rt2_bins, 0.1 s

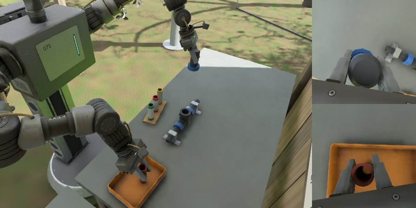R 652 -214 923, 49 5 -87, 10 -99 0, 27. L 613 354 1069, 44 7 -90, 17 -99 0, 40. Base. Camera 847 -525 1602, -33 65 -69, 88 47 1

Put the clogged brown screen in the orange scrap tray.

0 128 127 125 128 129 128 144 128 128 128 128 128 128 186 128 128 128
